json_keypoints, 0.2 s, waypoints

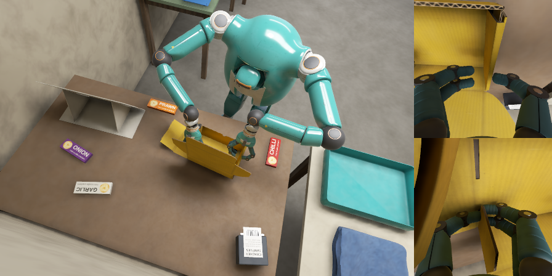R 512 -56 8, 27 26 -92, -21 95 21, 0, tips 0 -10 129, 12 6 130, -12 4 131. L 445 158 91, 42 5 -91, -14 99 -1, 28, tips 0 24 129, 12 -22 130, -12 -22 130. Base. Camera 948 247 1146, -42 -22 -88, -56 83 5
{"right": {"points": [479.2, -87.9, 118.7, 514.1, -65.8, 5.6, 509.9, -46.7, 9.8], "thumb": [0.0, -10.1, 128.8], "index": [11.5, 5.8, 129.7], "middle": [-11.5, 3.9, 131.1]}, "left": {"points": [395.2, 152.2, 199.8, 441.6, 182.0, 90.6, 448.5, 134.3, 91.1], "thumb": [0.0, 23.8, 129.2], "index": [11.5, -21.6, 129.9], "middle": [-11.5, -21.5, 130.2]}, "base": [0.0, 0.0, 0.000]}

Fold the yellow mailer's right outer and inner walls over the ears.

{"right": {"points": [473.5, -90.0, 104.2, 514.6, -67.5, -6.7, 510.2, -47.9, -2.4], "thumb": [0.0, -1.9, 124.4], "index": [11.5, -1.8, 125.4], "middle": [-11.5, -2.6, 126.7]}, "left": {"points": [426.0, 121.3, 211.5, 449.8, 147.5, 94.2, 456.8, 99.2, 95.0], "thumb": [0.0, 23.6, 129.2], "index": [11.5, -21.6, 130.0], "middle": [-11.5, -21.4, 129.9]}, "base": [0.0, 0.1, 0.000]}
